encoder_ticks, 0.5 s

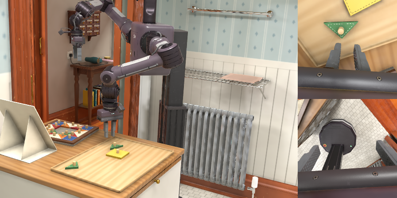R joints -41 142 60 114 -77 38 154, 422 -160 338, -4 3 -100, 10 -99 -4, 110. L joints 88 88 -113 119 -68 -12 47, 325 385 66, 0 0 -100, 95 31 0, 24. Torso joints 785. Base. Camera 631 2052 682, -27 -93 -25, -96 27 5
1586,3660,2727,3343,1178,2477,3800,110,3051,3052,766,3401,1272,1915,2580,24,785,0,0,2048

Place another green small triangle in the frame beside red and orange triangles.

1586,3661,2727,3342,1178,2477,3800,110,3027,3113,756,3406,1306,1902,2559,24,785,0,0,2048
